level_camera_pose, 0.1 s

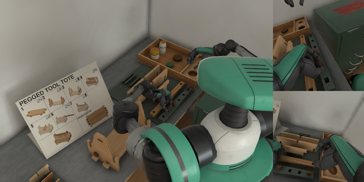R 297 931 1150, -46 87 -17, -66 -21 72, 28, tips 15 25 124, 21 68 125, 4 69 125, -12 69 122, -28 71 109. L 168 1080 981, 32 92 -24, -62 1 -79, 8, tips 15 -31 124, 16 -63 125, 7 -43 72, -10 -40 65, -22 -39 59. Base. Camera 1131, 0 70 71, 100 0 0
R574733538454587483434479572028t500500500i500500500m500500500r500500500l500500500 L542770495532592476438501421008t500500500i500500500m500500500r500500500l500500500 B500500500

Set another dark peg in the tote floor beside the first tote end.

Rt500499500m500500499 L542770495532592476438501421000t502480493i503520493m500500497r500500497l501499497
